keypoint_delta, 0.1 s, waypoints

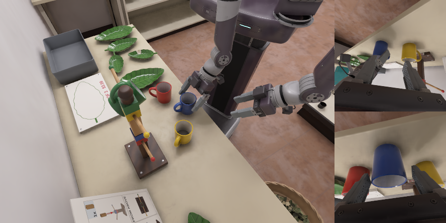R 78 623 485, -48 84 -25, 48 2 -87, 94. L 238 535 382, -67 71 24, -35 -1 -94, 60. Base. Camera 694, -2 82 56, 100 2 0

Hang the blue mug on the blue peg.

R501499500519501466481500536 L499500500501500500502501500 B500500500
